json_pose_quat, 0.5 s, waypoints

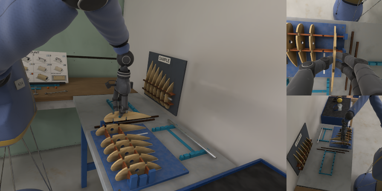R 605 -166 134, 0 5 -100, -16 99 5, 0, tips 0 -12 176, 15 11 177, -15 11 178. Base. Camera 438 -946 497, 32 89 -32, 95 -30 11
{"arm": {"position": [0.605, -0.166, 0.134], "rotation": [0.000, -0.080, 0.996, 0.024], "gripper": 0.000, "thumb": [0.000, -0.012, 0.176], "index": [0.015, 0.011, 0.177], "middle": [-0.015, 0.011, 0.178]}, "base": [0.000, 0.000, 0.000]}

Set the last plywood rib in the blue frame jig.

{"arm": {"position": [0.577, -0.219, 0.113], "rotation": [-0.003, -0.080, 0.997, 0.021], "thumb": [0.000, 0.009, 0.165], "index": [0.015, -0.006, 0.169], "middle": [-0.015, -0.008, 0.170]}}
